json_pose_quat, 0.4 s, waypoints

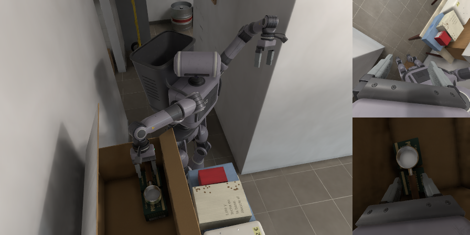R 197 -619 1281, 26 -22 -94, -68 -73 -2, 56. L 360 181 1423, 18 -34 -92, -34 -90 27, 94. Camera 631 -951 2182, -42 54 -73, 81 58 -4
{"right": {"position": [0.197, -0.619, 1.281], "rotation": [0.056, 0.916, -0.363, 0.163], "gripper": 0.056}, "left": {"position": [0.360, 0.181, 1.423], "rotation": [0.156, 0.968, -0.156, 0.116], "gripper": 0.094}}

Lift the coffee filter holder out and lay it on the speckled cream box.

{"right": {"position": [0.191, -0.607, 1.210], "rotation": [0.020, 0.926, -0.358, 0.119]}, "left": {"position": [0.360, 0.182, 1.423]}}
